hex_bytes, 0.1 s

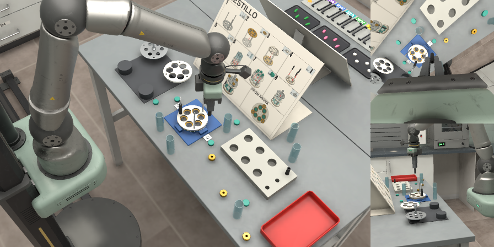R 71 965 765, 0 100 0, 2 0 -100, 10. Base. Camera 2004, 0 81 59, 100 0 0

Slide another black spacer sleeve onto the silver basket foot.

76277B82D7FE80A800EF2800800800
